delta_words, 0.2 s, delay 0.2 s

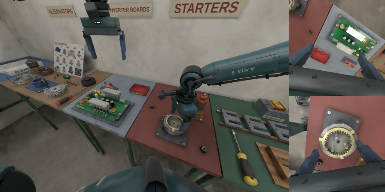R 148 354 267, 1 100 0, -13 1 99, 92. L -141 120 396, 0 100 0, -100 0 8, 110. Base. Camera 463, 0 64 77, 100 0 0

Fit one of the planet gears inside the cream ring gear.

R right 58 up 3 near 49 ccw 2 tipleft 1 close 50 L right 0 B500500500
